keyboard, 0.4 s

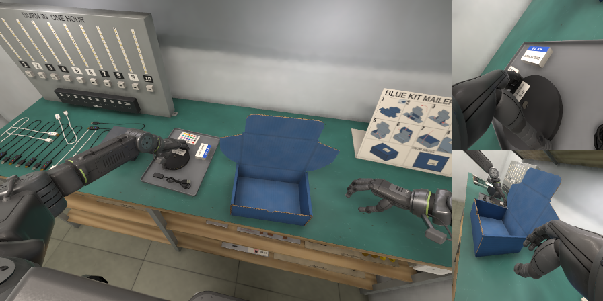R 357 519 252, -40 91 12, -55 -34 76, 34, tips 13 16 105, 18 63 105, 4 63 105, -11 64 102, -23 65 92. L -200 642 497, 0 100 0, -64 0 -77, 81, tips 14 22 97, 18 -102 97, 3 -100 99, -11 -99 97, -23 -92 83. Base. Head 12 50. Camera 1452, 0 77 64, 100 0 0

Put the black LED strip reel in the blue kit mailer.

L> a1 r36 x1 thumb -1 -3 2 index 0 2 0 middle 1 2 0 ring 1 3 1
